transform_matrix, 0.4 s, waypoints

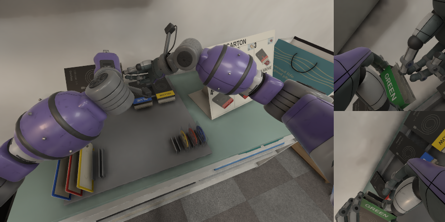R 594 -27 219, 19 98 -10, 57 -19 -80, 8, tips 15 36 124, 23 59 125, 7 59 125, -10 40 66. L 596 24 221, 63 18 -76, -78 9 -62, 80, tips 15 0 124, 24 -95 126, 6 -95 125, -10 -44 56. Base. Head -19 49. Camera 167 -25 488, 62 -21 -76, -32 -95 0
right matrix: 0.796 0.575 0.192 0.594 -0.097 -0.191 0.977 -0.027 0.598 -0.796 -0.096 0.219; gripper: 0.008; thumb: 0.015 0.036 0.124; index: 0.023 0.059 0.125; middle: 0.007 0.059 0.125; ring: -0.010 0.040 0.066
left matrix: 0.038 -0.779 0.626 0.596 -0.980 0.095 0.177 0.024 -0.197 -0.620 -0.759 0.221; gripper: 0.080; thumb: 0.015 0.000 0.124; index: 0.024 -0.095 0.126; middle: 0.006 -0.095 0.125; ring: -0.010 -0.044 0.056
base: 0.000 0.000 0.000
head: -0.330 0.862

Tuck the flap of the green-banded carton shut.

right matrix: 0.797 0.575 0.186 0.594 -0.099 -0.181 0.979 -0.027 0.596 -0.798 -0.087 0.218; gripper: 0.011; thumb: 0.015 0.034 0.125; index: 0.024 0.059 0.125; middle: 0.007 0.060 0.126; ring: -0.010 0.040 0.067
left matrix: 0.029 -0.776 0.630 0.595 -0.981 0.100 0.168 0.025 -0.193 -0.623 -0.758 0.221; gripper: 0.065; thumb: 0.016 -0.030 0.123; index: 0.023 -0.077 0.127; middle: 0.006 -0.082 0.124; ring: -0.010 -0.044 0.055
base: 0.001 0.000 -0.001
head: -0.330 0.852
